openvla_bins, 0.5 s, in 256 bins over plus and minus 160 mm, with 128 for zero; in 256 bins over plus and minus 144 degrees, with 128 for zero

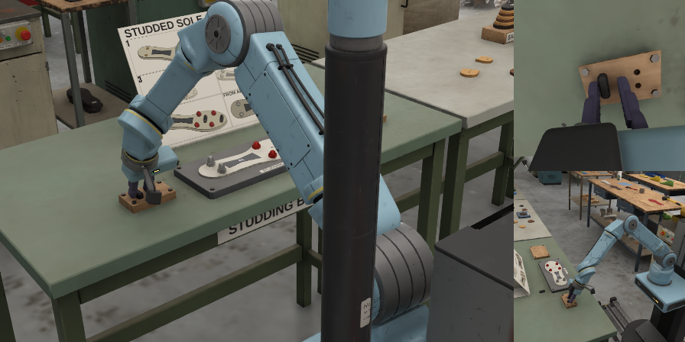R -245 40 1472, -22 67 71, 79 -30 53, 23. Base. Camera 1608, -3 -89 -45

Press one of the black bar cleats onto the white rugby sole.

128 128 128 128 128 128 0 128 128 128
